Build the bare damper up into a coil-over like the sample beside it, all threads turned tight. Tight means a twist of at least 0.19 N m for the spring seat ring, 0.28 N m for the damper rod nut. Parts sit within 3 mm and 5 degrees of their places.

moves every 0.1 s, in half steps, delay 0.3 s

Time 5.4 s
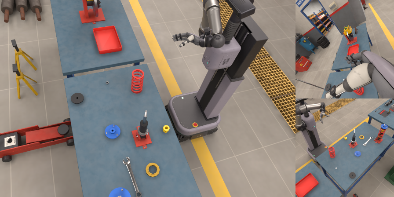C556 R554706481407523470477528593080t513490603i518589604m503590605r489590602e602689544

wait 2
Ri501500500r500491501
Rm501500500r500464495
Ri502500500m502500500r502446473
Rr502455456
Rr502478459
Rr501496477
hold
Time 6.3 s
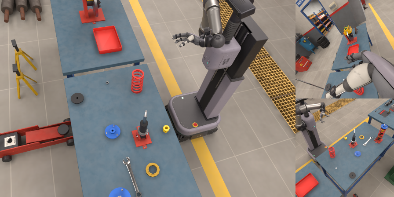C556 R554706481407523470477528593080t513490603i519589604m505590605r490545590e602689544

Rr500500497
Re491502500
Re480506501
hold
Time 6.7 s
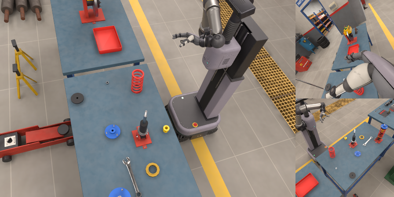C556 R554706481407523470477528593080t513489603i520589604m505590605r492534557e602689544

hold
hold
R502498499
hold
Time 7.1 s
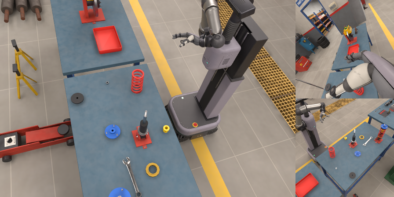C556 R554706481407523470477528593080t513489603i520589604m505590605r491534556e599689544

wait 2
B501503500
B502510499
B505521497
B508533495
B511543494
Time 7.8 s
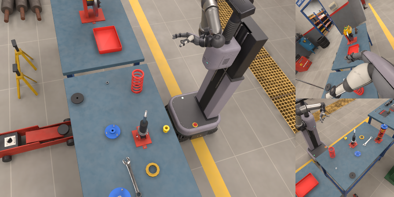C556 R554706481407523470477528593080t513489603i520589604m505590605r491534556e599689543

B512551493
B514558492
B516564491
B517567491
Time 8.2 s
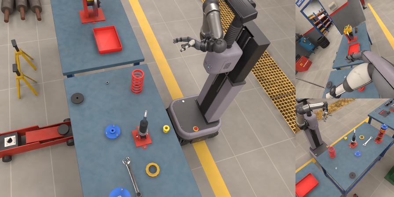C556 R554706470407523471478528593080t513489603i520589604m505590605r491534556e600689532

B517569490
B517569490
B516568490
B515564491
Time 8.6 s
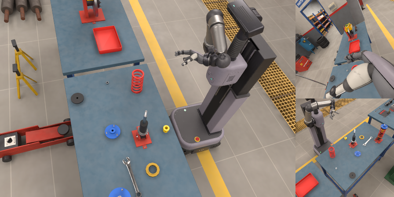C556 R555706443406523474480528594080t513489603i520589604m505590605r491534556e603689500

B514558492
B512550493
B510542494
B508533496
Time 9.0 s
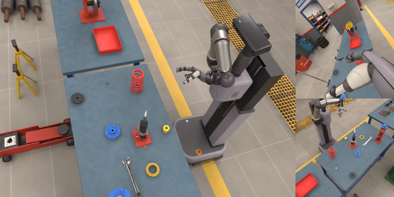C556 R555706420406523476483528595080t513489603i520589604m505590605r491534556e604689480

B506523497
B503511499
hold
hold
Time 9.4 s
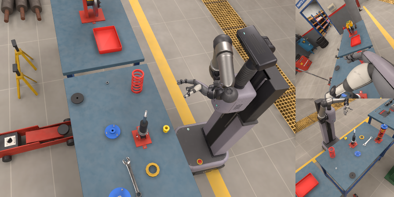C556 R554706403405523478485528595080t513489603i520589604m505590605r491534556e605689462

hold
hold
hold
hold
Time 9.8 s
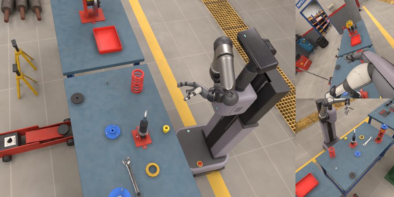C556 R554706401405523478485528595080t513489603i520589604m505590605r491534556e605689460

hold
R500500500502498499500
R499500498501494497500
R501502497504488494500
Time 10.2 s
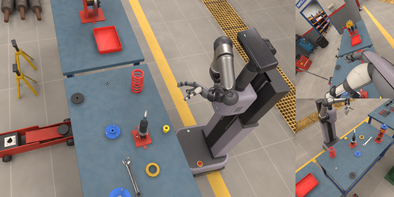C556 R554706401405523478485528595080t513489603i520589604m505590605r491534556e605689460

R499502498504482491500
R501504497509474487500
R501504497512468483500
R498504496514462479500
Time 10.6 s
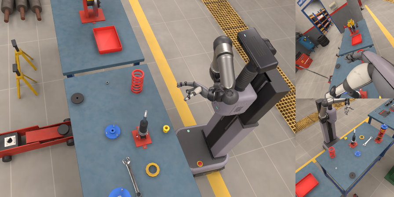C556 R554707400407526473480527594080t513489603i520589604m505590605r491534556e604689462

R497506495516460479500
R497506495516458479500
R496508493519456479500
R496512491520456481500
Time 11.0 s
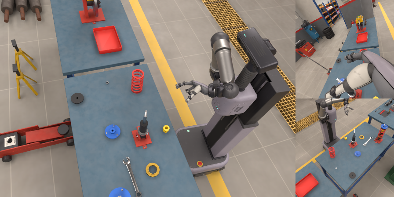C556 R554708399418538458464523591080t513489603i520589604m505590605r491534556e601689469

R494522487519456484500
R492536484519456488500
R489552479516454492500
R485568474514454493500
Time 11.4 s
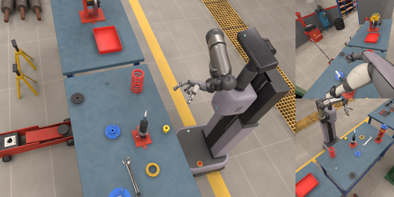C556 R554710397435552444445519581080t513489603i520589604m505590605r491534556e596691476

R480584470512454496500
R478596464510454497500
R477604462509452500500
R476608461509452500500
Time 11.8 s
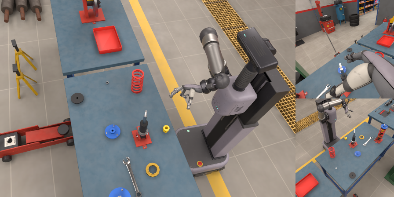C556 R553719394452559435428515568080t513489603i520589604m505590605r491534556e591694480

R476610461509452500500
R476610461507452501500
R476610461507452501500
R476610461508452503500
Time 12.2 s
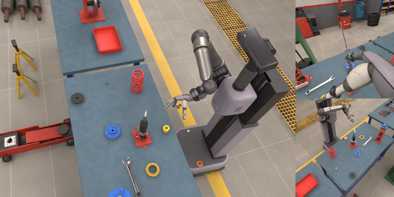C556 R549737387470563428412512547080t513489603i520589604m505590605r491534556e582700482

R476608461508454503500
R476608461506454504500
R478608460506454504500e452568484
R477610458505454506500
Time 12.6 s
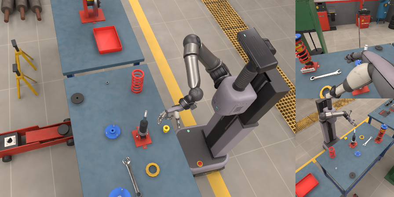C556 R545755381490566426403510521080t513489603i520589604m505590605r491534556e573709482

R477612458505456506500
R477612458505462506500
R478614460504470509500
R478616460503482510500e468590458
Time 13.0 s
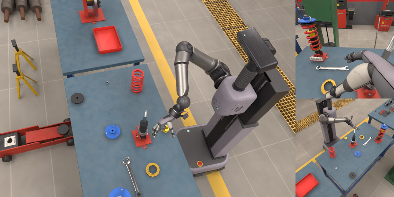C556 R541776373510569429401506492080t513489603i520589604m505590605r491534556e564723478

R479618461502492513500e471602459
R481614462499504512500
R484608463498510514500
R488594468497514513500
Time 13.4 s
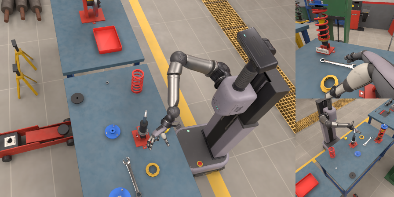C556 R537796367517572432402502478080t513489603i520589604m505590605r491534556e558736471

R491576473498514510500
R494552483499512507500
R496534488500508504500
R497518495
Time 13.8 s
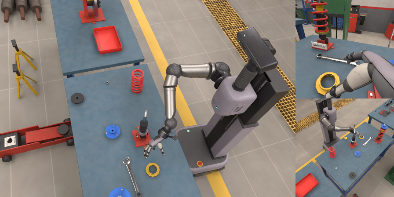C556 R535811362509572431402496483080t513489603i520589604m505590605r491534556e557749465

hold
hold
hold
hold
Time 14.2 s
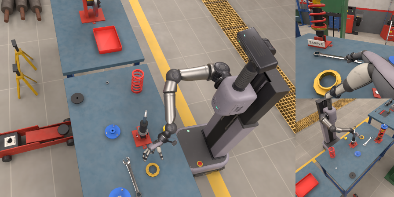C556 R534817360504572431401493488080t513489603i520589604m505590605r491534556e557756461

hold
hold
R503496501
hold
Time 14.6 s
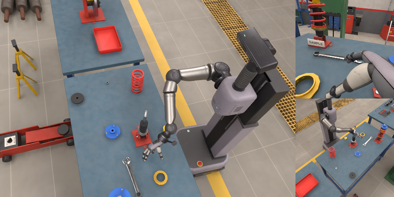C556 R534817360504572431401493488080t513489603i520589604m505590605r491534556e557756461

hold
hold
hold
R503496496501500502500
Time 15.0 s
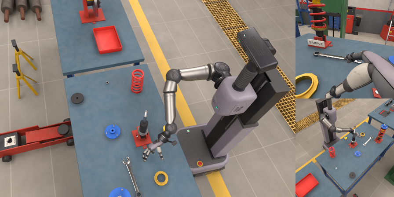C556 R534817360504572431401493488080t513489603i520589604m505590605r491534556e557756461

R504494491503498501500
R506490481505492502500
R509486473505488502500
R515488463505482502500
R521490456504478500500
R529498454503476501500
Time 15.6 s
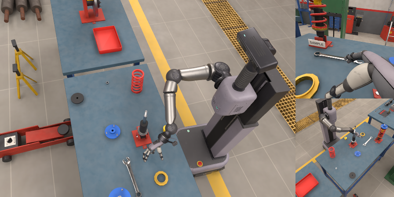C556 R534816359504573432401493486080t513489603i520589604m505590605r491534556e557755460

R530502456498476501500
R531510464496478500500
R531514473495482498500
R525514483495486498500
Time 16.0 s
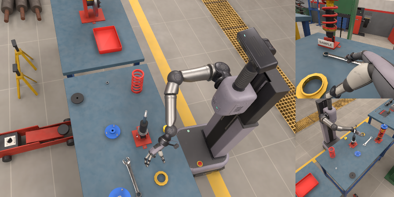C556 R538815351512575435404493473080t513489603i520589604m505590605r491534556e559753453

R520512490495492498500
R511506495
hold
hold
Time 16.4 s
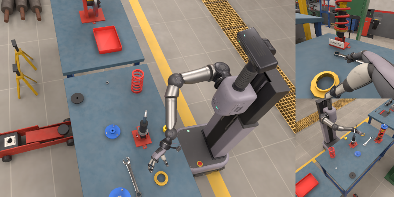C556 R543817347520573434407492464080t513489603i520589604m505590605r491534556e559756452

hold
R501502497500496500500
R502508495500490500500
R501518488500482500500
R502526481500474500500
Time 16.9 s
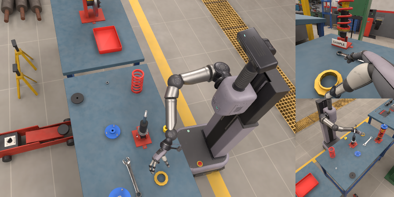C556 R544818346521572434407492463080t513489603i520589604m505590605r491534556e559757452

R503536474500470500500
R506540472500470500500
R508542471500476500500
R510540475500484500500
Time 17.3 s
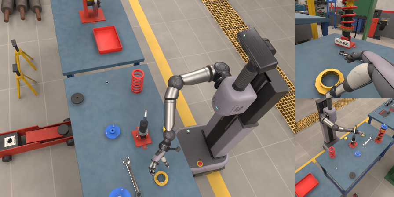C556 R544821344528572436412492453080t513489603i520589604m505590605r491534556e560759449

R510536479
R512528483
R508518489
R506510495
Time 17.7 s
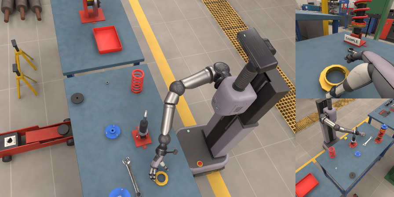C556 R545828340536572440419493442080t513489603i520589604m505590605r491534556e564764443

hold
R504502498
Rt500504501i500494501m500496500
Rt499505501i500492501m500495500
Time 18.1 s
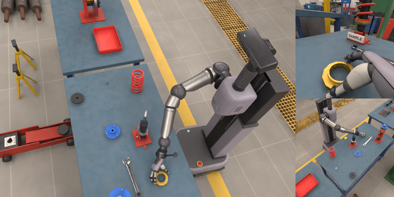C556 R546831338536572441419493441080t513489603i520589604m505590605r491534556e565767442

R502500499
Rt499508501i500495500m500495500
Rt499508501i500495500m500495500
Ri500495500m500495500
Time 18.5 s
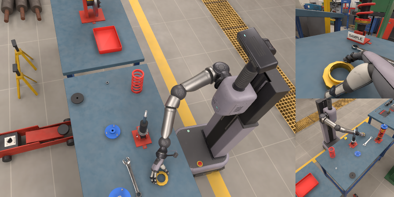C556 R546831338537572441419493441079t514492604i520581605m505586605r491534556e565767441

Rt498501500i500495500m499500500
Ri500495500
Rt498509501i500497500m500496500
Rt499521501i500493500m500491500r500500498
Rt500533500i499487500m500485500
Rt499534499i499485500m500485500r500500497
Ri499483499m499483499
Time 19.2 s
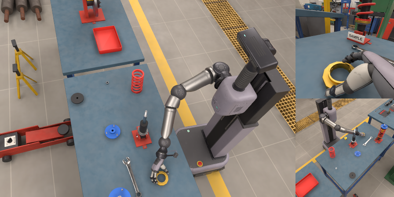C556 R546831338536572441419493441072t515495604i520576605m505583605r491534556e565767441

Rt499533498r500500498
Rr500500498
Rr500500498
hold
Rr500500498
hold
R500498500
R500494500r500501498
R501482502
R501466506500504500500
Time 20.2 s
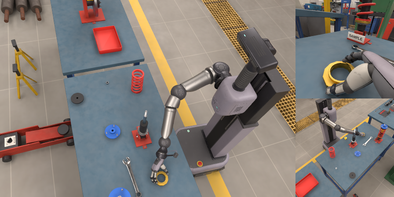C556 R546831338536572441419493441070t515497605i520577605m505583605r491534549e565767441

R501446515500508500500i499488500m501481499r500501499
R500430527500514500500
R499414543500522500500e470434557
R499402556500530500500
